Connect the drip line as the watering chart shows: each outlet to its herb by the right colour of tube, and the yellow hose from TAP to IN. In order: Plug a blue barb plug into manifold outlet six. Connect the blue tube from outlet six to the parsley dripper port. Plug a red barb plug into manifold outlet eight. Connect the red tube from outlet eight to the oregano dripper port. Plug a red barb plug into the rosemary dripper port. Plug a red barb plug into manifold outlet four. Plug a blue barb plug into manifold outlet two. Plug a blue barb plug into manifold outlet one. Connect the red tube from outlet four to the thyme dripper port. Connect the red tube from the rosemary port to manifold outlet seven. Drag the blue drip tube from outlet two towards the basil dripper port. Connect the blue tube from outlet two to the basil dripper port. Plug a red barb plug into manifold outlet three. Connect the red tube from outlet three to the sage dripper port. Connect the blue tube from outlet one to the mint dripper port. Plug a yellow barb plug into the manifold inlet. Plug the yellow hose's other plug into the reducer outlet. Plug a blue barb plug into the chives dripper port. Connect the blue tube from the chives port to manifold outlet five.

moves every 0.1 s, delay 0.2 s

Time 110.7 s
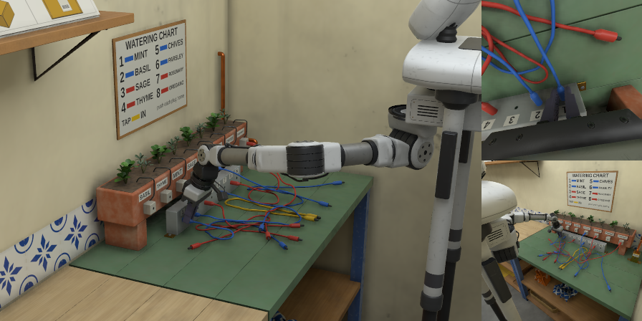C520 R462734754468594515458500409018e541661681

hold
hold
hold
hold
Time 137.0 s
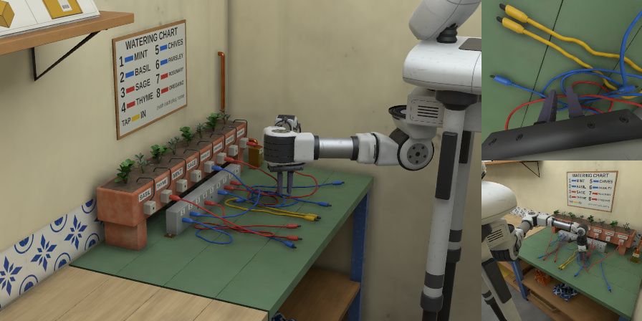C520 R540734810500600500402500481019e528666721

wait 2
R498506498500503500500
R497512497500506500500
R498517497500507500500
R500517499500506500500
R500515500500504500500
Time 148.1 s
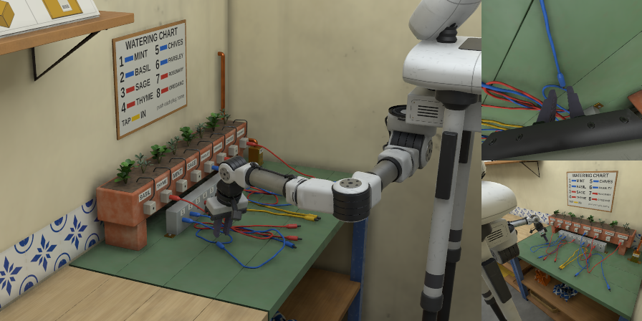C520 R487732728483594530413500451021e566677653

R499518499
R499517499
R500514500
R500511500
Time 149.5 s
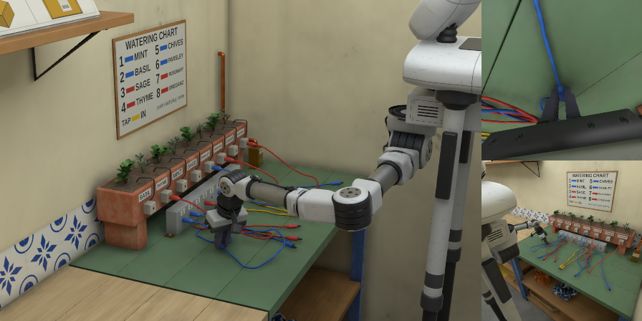C520 R486742727483594531413500451013e567683653

hold
R505494492497500498500e500489498
R509489485492500496500e499478497
R509484484482500490500e479462510
R506480489474500484500
R501468493473497483500
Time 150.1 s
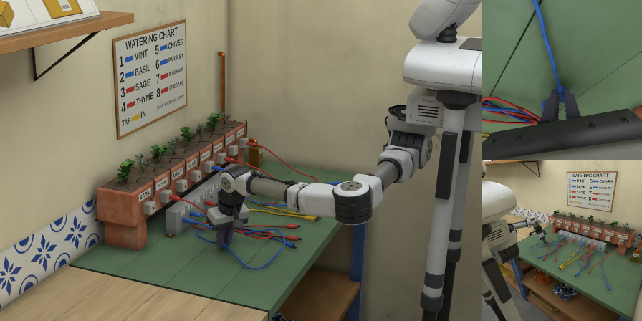C520 R489738723489597519413500451013e565675654

R498455495479493487500
R493444497494486496500e490465513
R486440499508481507500e510474494
R474450497518479517500
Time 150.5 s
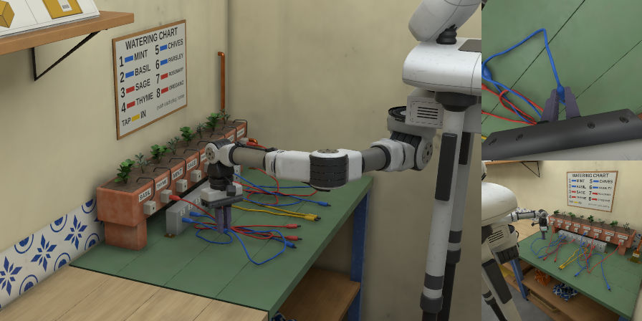C520 R488722721505600493418500442013e553658665

R461466497521479522500
R446482494517478520500
R438495493510477515500e490510507
R439508494504481508500e477506520
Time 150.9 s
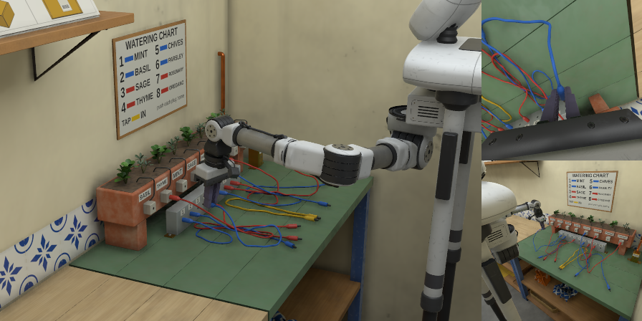C520 R473705719479596516440500420013e559658658

R447517496501487504500e472506526
R461519501500493501500
R474515505
R487508505
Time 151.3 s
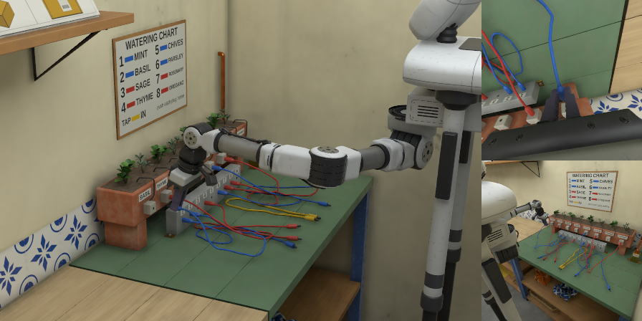C520 R452710719470594515457501410013e550661668

hold
hold
hold
hold
hold
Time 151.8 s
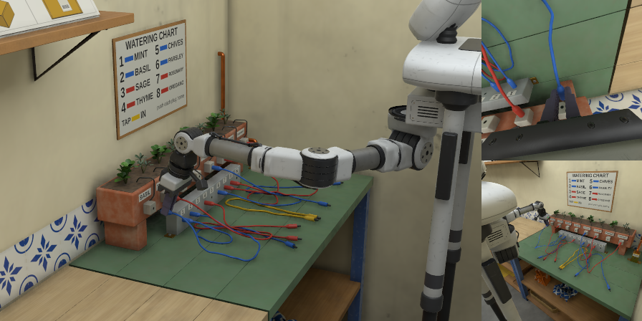C520 R449712720469594515458500409013e547663671

hold
R495501508500500501500
R490501514500500502500
R490501513500500502500
R493500505
R494500502
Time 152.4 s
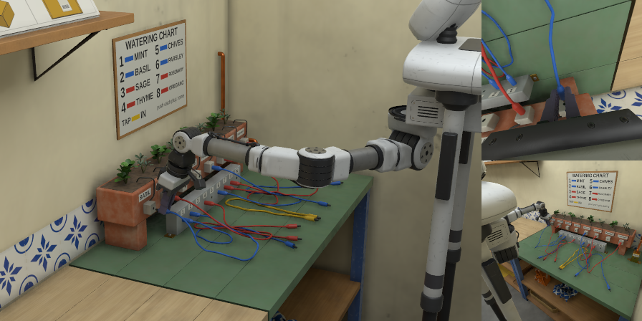C520 R446713724468593515458500409013e545663674

R493499503
R489499504
R486500505
R483500507
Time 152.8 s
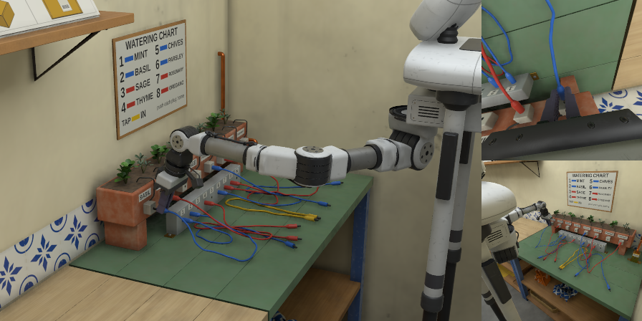C520 R446713724470594514457500410013e543663676

R480500508
hold
hold
hold
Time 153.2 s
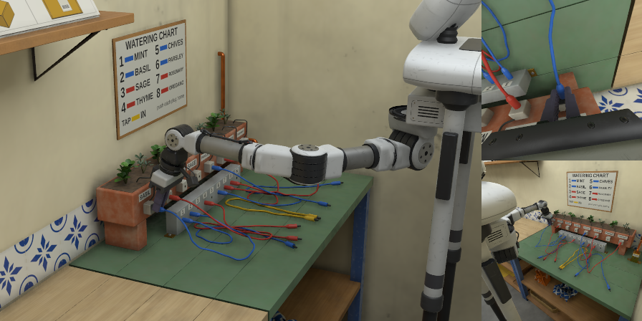C520 R442712726469594514458500409013e541664679

R498501502
R501501500
hold
hold
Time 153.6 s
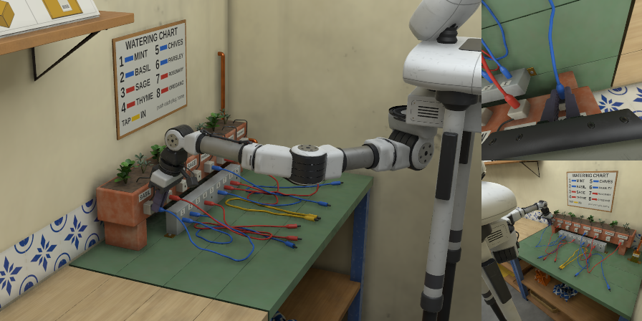C520 R442712726467593515458499409013e542664678

hold
R501501501501500500510
R500501501501500500508
hold
hold
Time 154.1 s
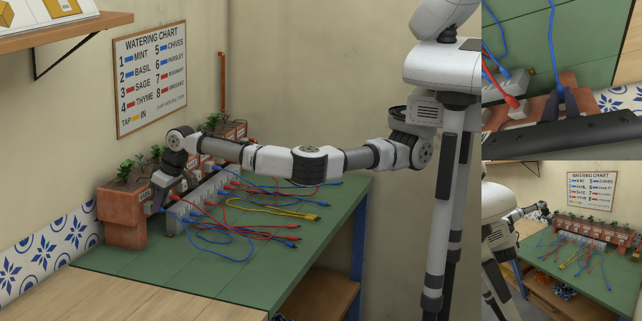C520 R442712726467593515458500409013e542664678

hold
hold
hold
hold
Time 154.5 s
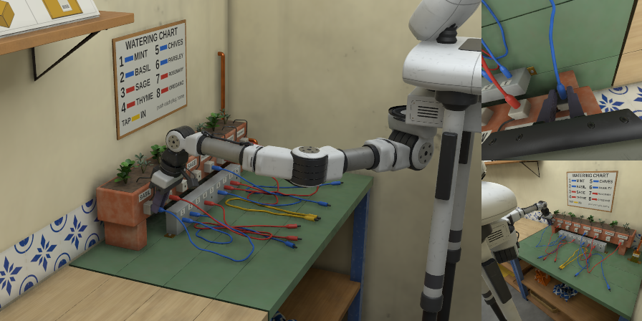C520 R442713726467593516458500409021e542664678

R505491499e503490496
R512482499500502500500
R529481503500510500500
R544489508500519499500
R553499514500528499500
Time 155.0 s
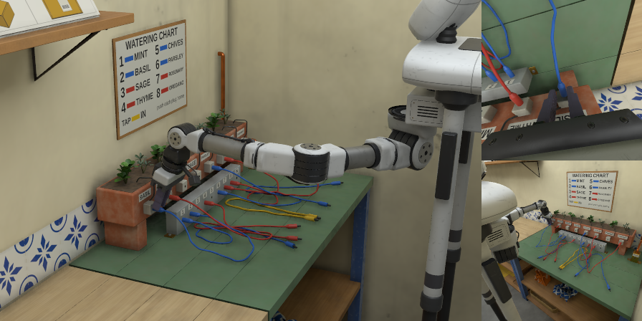C520 R445708726467593516456500410021e545661673

R555506519500535499500e521509476
R552511521500539499500e517513482
R548511520500540499500e511515488
R544511519501540498500e507516493
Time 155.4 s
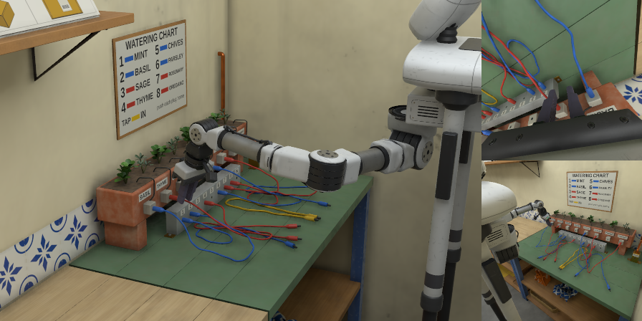C520 R466708731476593527423499436021e554664663

R542510519501540498500e502513498
R541512518500540499500e499513501
R540510518500540499500e497512503
R539510517500540499500e495510505
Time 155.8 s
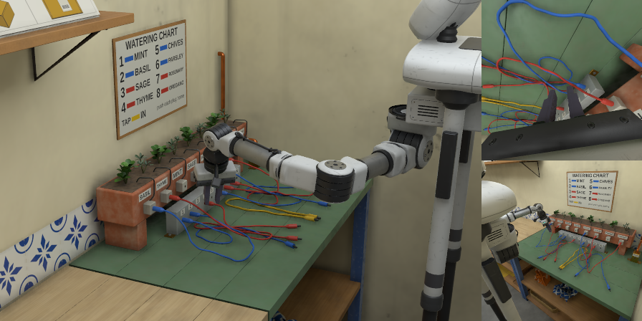C520 R485712738495594535401500487021e556670661

R539511517500540499500e494508506
R539511517500539499500e493509508
R540511518500539499500e492509509
R541512518500539500500e491507510
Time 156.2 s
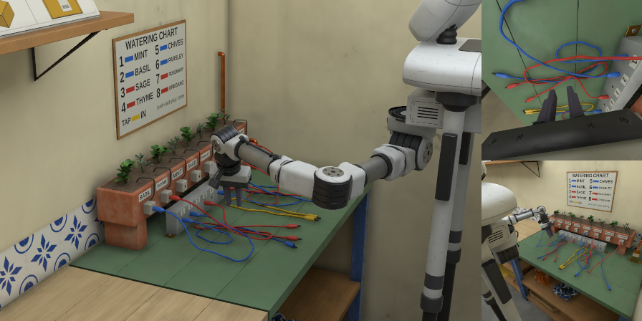C520 R501717745515594531409500542021e554674663

R543513518500539499500e490507511
R546514520500539499500e488507514
R548516521500538499500e488507514
R547518520501534500500e489509515
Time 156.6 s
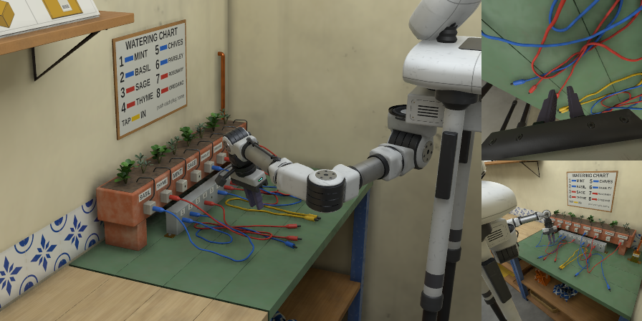C520 R518722752529594518446500584021e550677667

R543518518501528500500e490510515
R533516514500518500500e493510511
R523514510500509500500e496507507
R511508504
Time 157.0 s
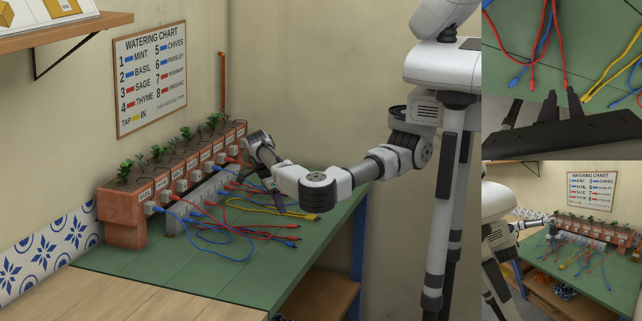C520 R537729760534594504488500599021e547681673

R504503501
R500500500500500499500
hold
hold
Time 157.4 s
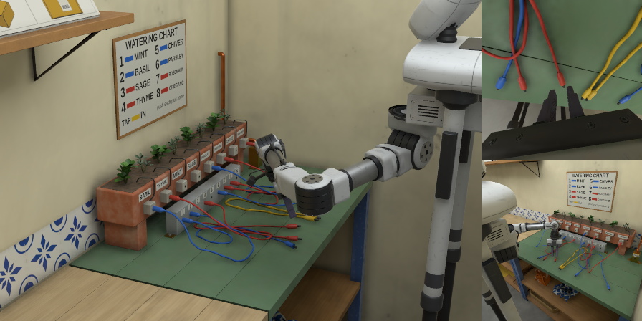C520 R542732761534594502493500600021e547682673

hold
hold
R500507501500499500500
R499515502500498500500
R499519502500498500500
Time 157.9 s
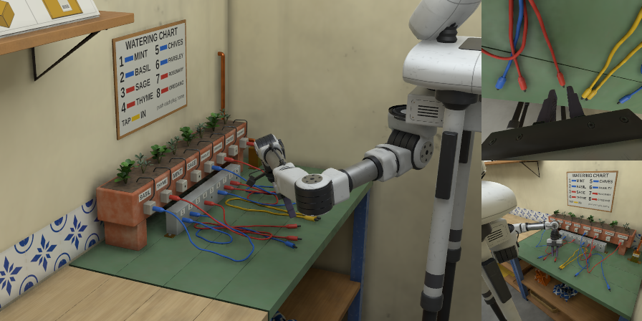C520 R542732761534594502493500600021e546682673

R500519501
R500516500500499500500
R500512500
R500506500
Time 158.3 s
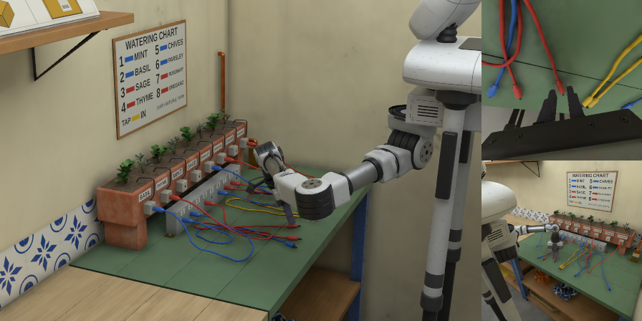C520 R541739762534594503491500600021e547686674

hold
hold
R500500500500500500479
hold
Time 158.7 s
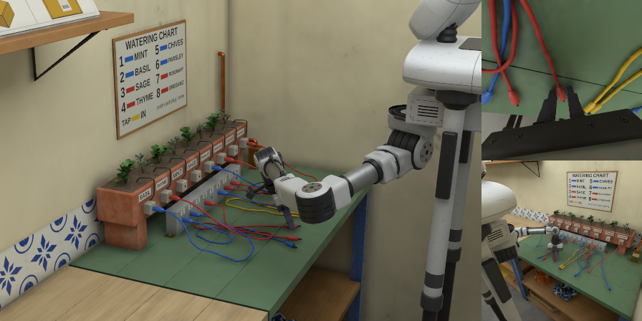C520 R541742762535594503490500600021e548687674

hold
hold
hold
hold
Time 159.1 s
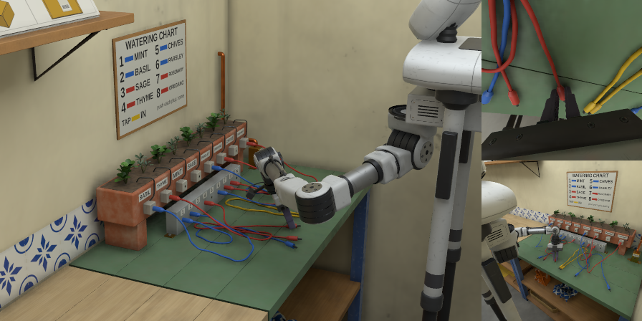C520 R541742762535594503490500600013e548687674

R499488500
R498474500500498500500e498486497
R496458500500490501500e499478495
R495446501500480500500e503474489
R493437501500470500500e507470485
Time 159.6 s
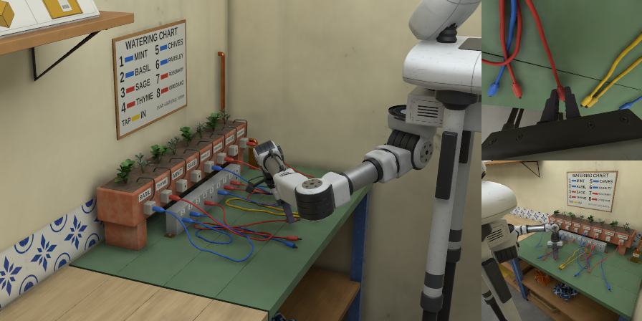C520 R541733762534594505485500599013e547683673

R491436501500464500500e509469485
R485440502500461500500e509469487
R479446502500459500500
R470456503500458500500e507468494
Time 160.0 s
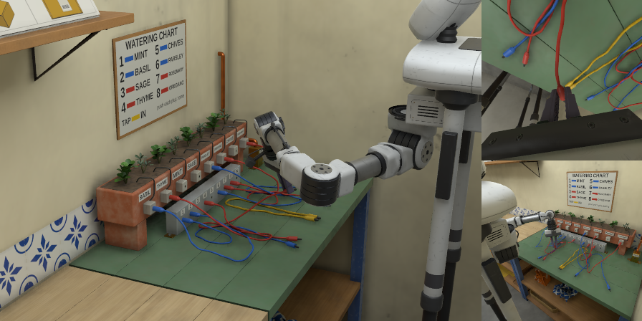C520 R538710762529594518447500585013e549673668

R461466504500459500500e505469497
R455477504500459500500
R451487504500459501500
R450495504500459501500e498480506
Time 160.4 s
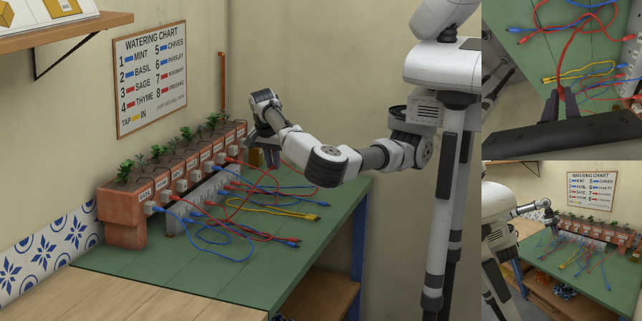C520 R525693764514594531409500541013e552660666

R449502504499459501500
R450510504499459501500
R451519504499460501500e491490513
R457532503500460502500e490494514
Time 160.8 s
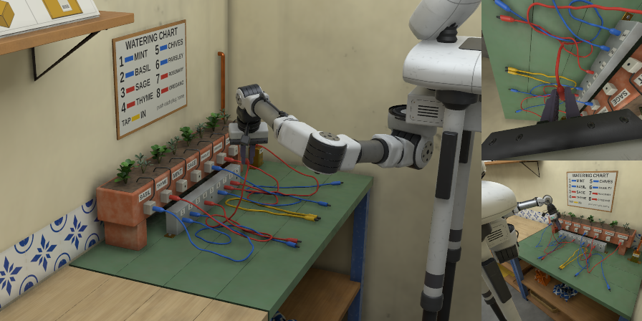C520 R502692767493594533403501477013e550651670

R464543502499459502500e489499514
R475556502499460501500e488506514
R484563502499463501500e486512516
R487563502500471501500e485519517
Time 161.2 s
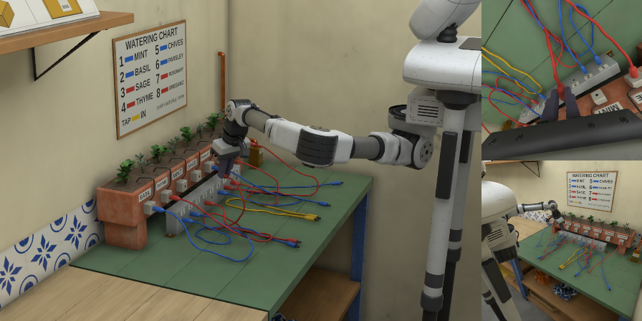C520 R487705768477594525426500433013e547650674

R486555504500479501500e485523517
R485541505500489500500e487519517
R486526506499496500500e491513513
R491512504
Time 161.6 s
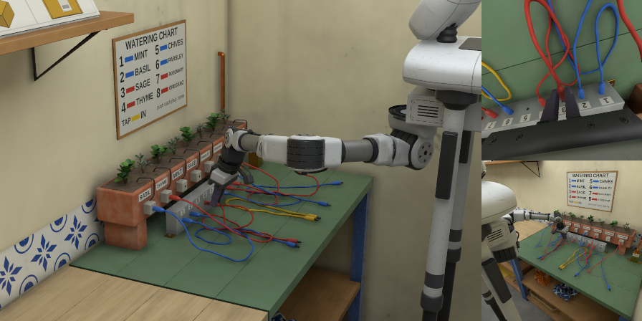C520 R481729770469594515457500410013e541657681

R497504501
hold
hold
hold
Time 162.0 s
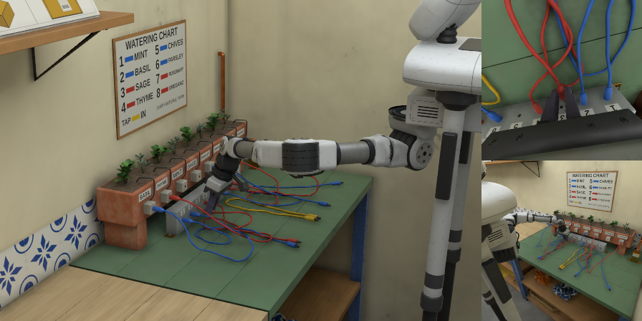C520 R478733771469594514458500409013e538660685

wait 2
R496500508501500502500
R492500515502500503500
R492501513
R493501506
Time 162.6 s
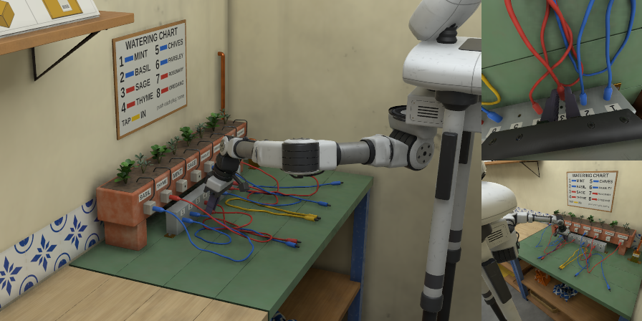C520 R477733772468594514458500409013e538660686

R494500503500500501500
R493499503
R492500503
R490500505
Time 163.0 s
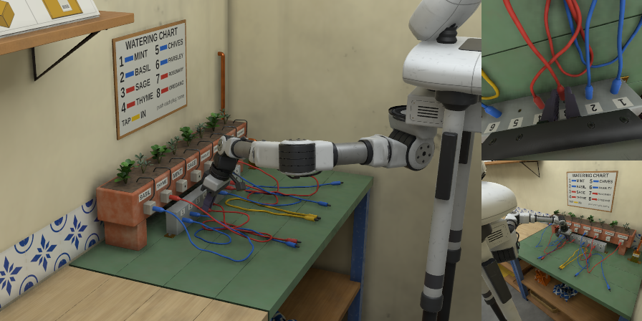C520 R474734776466593515458500409013e536662689

R489500505
R489500505
R489500505
hold
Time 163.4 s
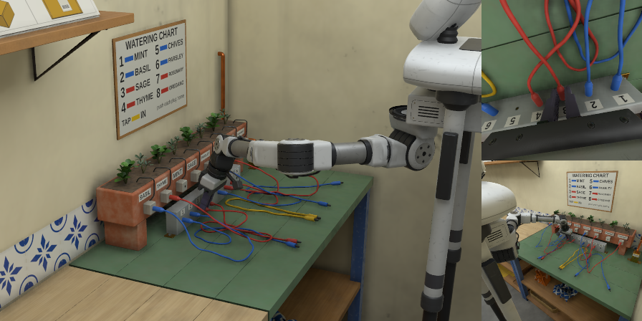C520 R472734777467593515458500409013e535663692

hold
R497500501
R501500500e502495496
R502500499e502496496
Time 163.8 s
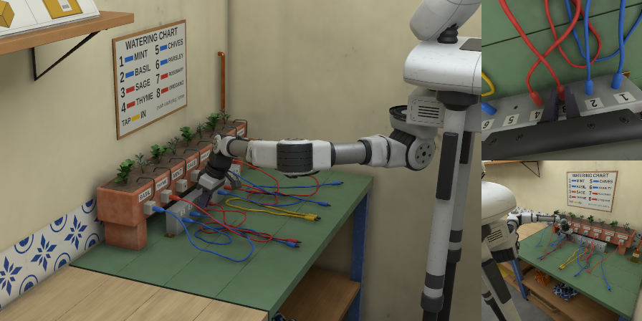C520 R472734777468594514458500409013e535663692

hold
hold
hold
R501500500500500500510
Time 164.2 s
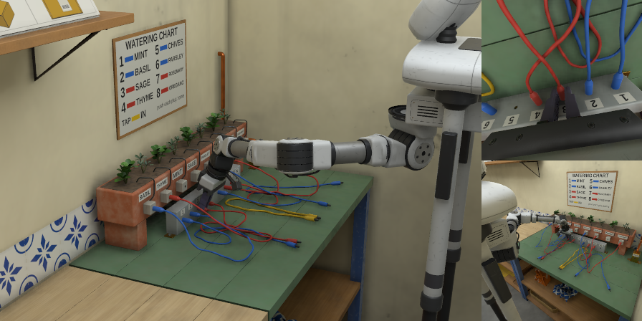C520 R472734777466593516458500409013e535662691

R501499500500500500508
hold
hold
R500500500
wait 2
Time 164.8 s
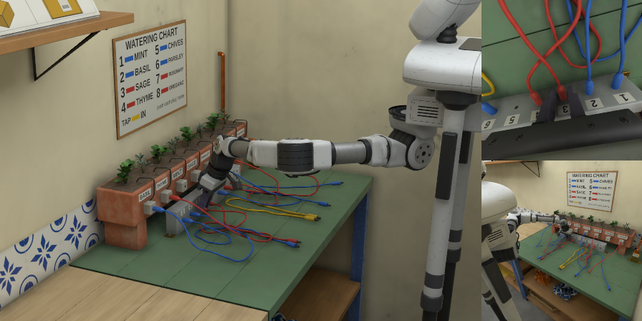C520 R472733777466593516458500409023e536662691

hold
hold
hold
R505490498
R511481494500502500500
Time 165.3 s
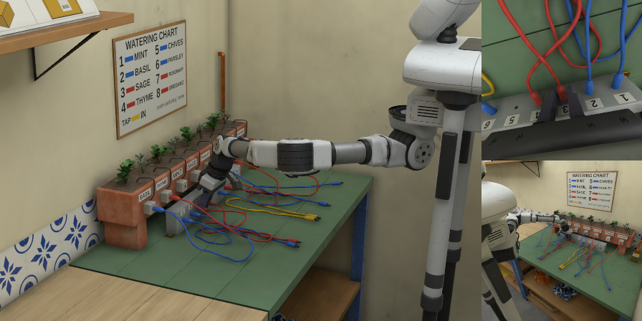C520 R472734777466593516458500409021e535662691

R523479488500512500500
R533485483500523499500e520491466
R536491481500533499500e524497462
R534496482500538499500e523504466
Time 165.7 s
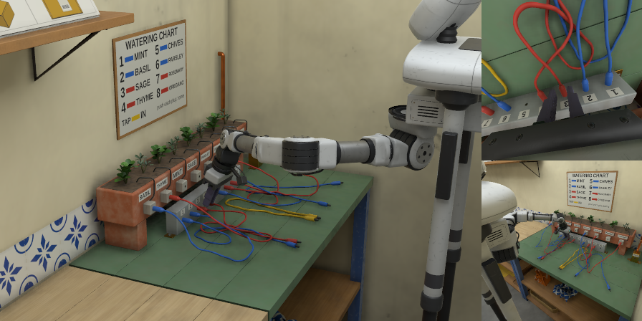C520 R479727774467593519448499414021e538659686

R531500483500540498500e522511469
R528500484500540498500e518514476
R526500485500541499500e515515481
R525500486500541499500e511513487
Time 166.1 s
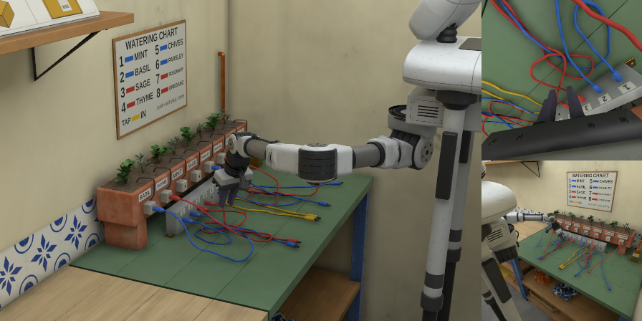C520 R493725765484593533409499458021e549661669

R524500487500540499500e508512491
R524500487500540499500e505511495
R524500486500540499500e503509496
R523500487500540500500e500508500
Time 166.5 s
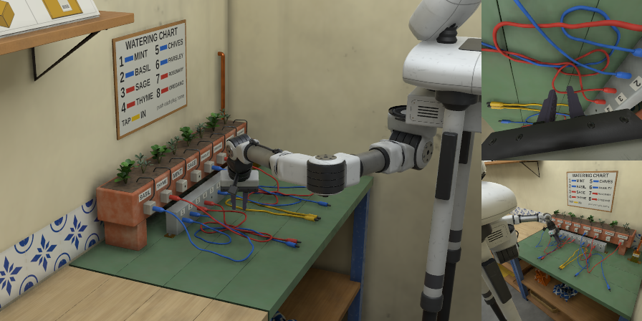C520 R503725759505593536401499514021e553666664

R523501487500540500500e499506501
R523501487500540500500e498503502
R524501486500540500500e498502502
R524501485499540500500e498501502
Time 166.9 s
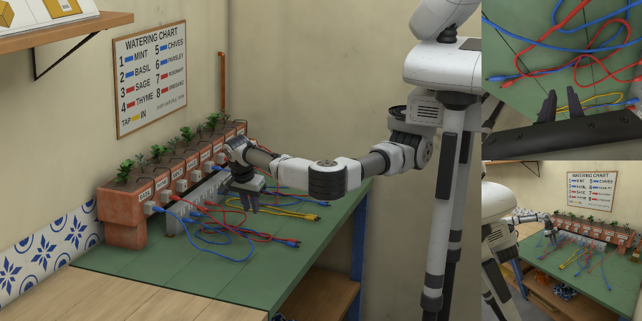C520 R512726753522594527424499565021e553669664

R525502485499540500500e498499502
R525502485500540499500e498498502
R528503483500540499500e501499499
R529504482500539500500
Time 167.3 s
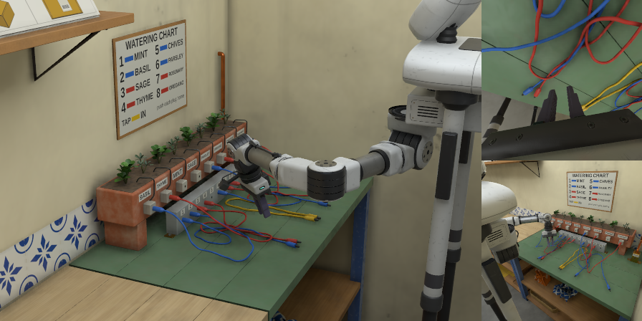C520 R523726747533594510472499596021e552669665

R530507482500537500500
R529509483500532500500
R524511485500522500500e508499493
R518510489500512500500
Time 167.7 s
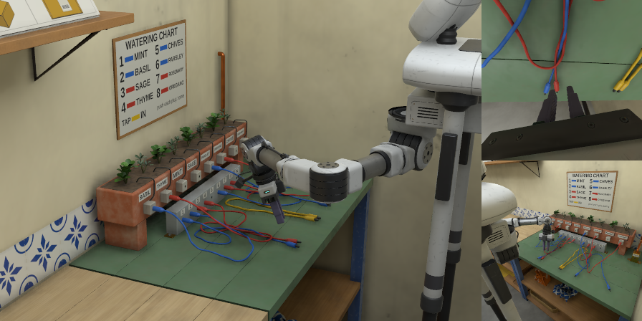C520 R535729739533594492524500597021e555670662

R510507494
hold
hold
hold
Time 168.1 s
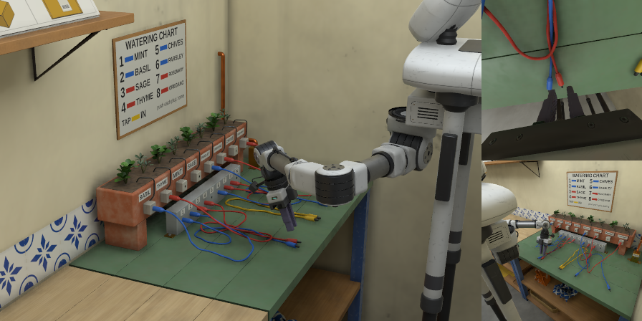C520 R539732736532594489534500594021e557670660

hold
R500500500500501500500
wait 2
R500507499500499500497
R500515499
